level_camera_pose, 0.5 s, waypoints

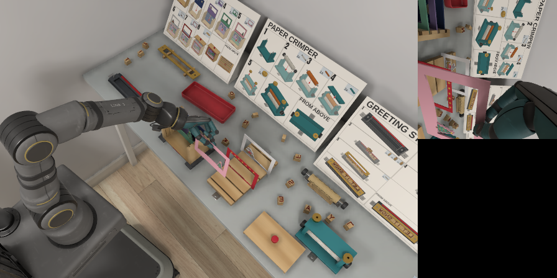R 15 853 512, 52 60 -61, 73 5 68, 0, tips 13 32 105, 14 44 106, 6 37 60. Base. Camera 1079, 1 85 53, 100 -1 0
R504713378552560439573505568000t500500500i500500500m500500500 B500500500

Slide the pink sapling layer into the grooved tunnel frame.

R479715412560557444573489567000t500503499i500497499
